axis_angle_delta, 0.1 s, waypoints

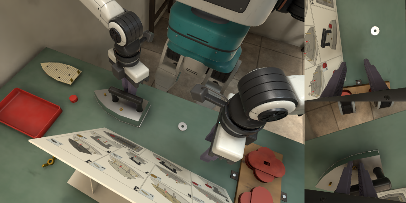R 400 -110 55, 4 -1 -100, 29 96 0, 15. L 458 187 114, 0 -1 -100, -99 -14 0, 46. Base. Camera 666 118 580, -46 -24 -86, -52 85 4

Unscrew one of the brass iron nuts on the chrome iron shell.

right position: 0.0 -0.1 0.0; rotation: 0.12 0.09 -0.99 0.5; gripper: 0.7
left position: 0.0 -0.1 0.1; rotation: 0.12 -0.09 -0.99 0.7
base: 0.0 0.0 0.0
